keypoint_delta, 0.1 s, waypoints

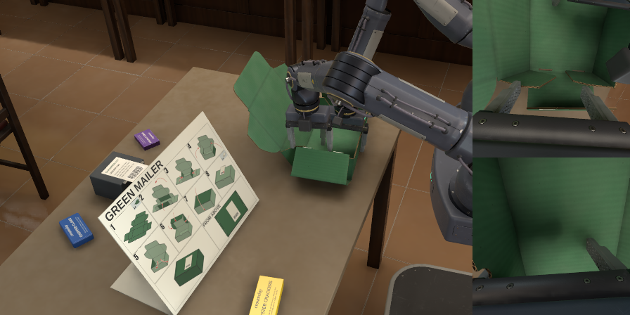R 241 1080 1333, -2 100 1, -94 -2 33, 109. L 132 984 1220, 9 100 -3, 94 -9 -33, 95. Base. Camera 1093, -5 64 77, 100 8 0

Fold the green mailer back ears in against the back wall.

R497508502509497494500503496 L501505500498498500507501497 B500500500
